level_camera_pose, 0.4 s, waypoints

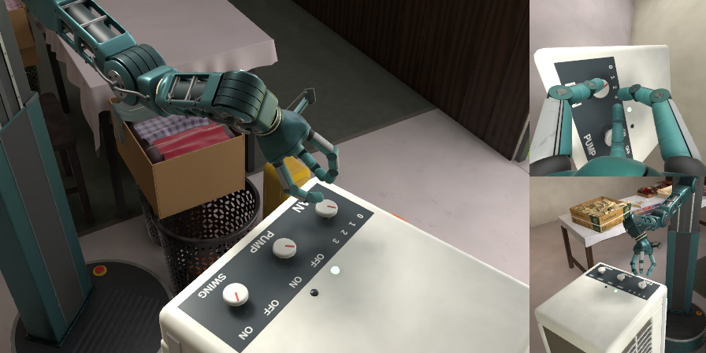R 117 679 760, 67 72 -16, 14 -34 -93, 31, tips 0 -33 153, 7 4 145, -26 15 153. Camera 1896, 1 66 75, 100 -2 0
R529670440567572484514466407031t500500500i500500500m500500500

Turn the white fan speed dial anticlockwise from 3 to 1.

R526648438575562476501463407079t500484500i534519508m485509500
